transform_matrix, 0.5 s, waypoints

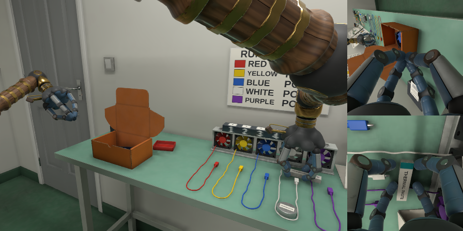R 793 -557 21, 7 1 -100, 70 -71 4, 57, tips 0 -38 179, 38 0 179, 0 38 179, -38 0 179. L 564 364 168, -1 -82 -57, -70 41 -58, 1, tips 0 12 178, 13 2 179, 0 -8 178, -13 2 179. Base. Camera -36 -491 416, 85 46 -25, 47 -88 0
right matrix: 0.707 0.704 0.071 0.793 0.705 -0.709 0.010 -0.557 0.057 0.043 -0.997 0.021; gripper: 0.057; thumb: 0.000 -0.038 0.179; index: 0.038 0.000 0.179; middle: 0.000 0.038 0.179; ring: -0.038 0.000 0.179
left matrix: -0.710 -0.704 -0.012 0.564 -0.396 0.413 -0.820 0.364 0.582 -0.577 -0.572 0.168; gripper: 0.001; thumb: 0.000 0.012 0.178; index: 0.013 0.002 0.179; middle: 0.000 -0.008 0.178; ring: -0.013 0.002 0.179
base: 0.000 0.000 0.000

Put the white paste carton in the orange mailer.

right matrix: 0.707 0.704 0.073 0.793 0.705 -0.709 0.010 -0.557 0.058 0.044 -0.997 0.021; gripper: 0.044; thumb: 0.000 -0.031 0.179; index: 0.031 0.000 0.179; middle: 0.000 0.031 0.179; ring: -0.031 0.000 0.179
left matrix: -0.710 -0.704 -0.012 0.565 -0.396 0.413 -0.820 0.364 0.582 -0.578 -0.572 0.168; gripper: 0.000; thumb: 0.000 0.011 0.177; index: 0.008 0.002 0.176; middle: 0.001 -0.004 0.176; ring: -0.009 0.003 0.177
base: 0.000 0.000 0.001
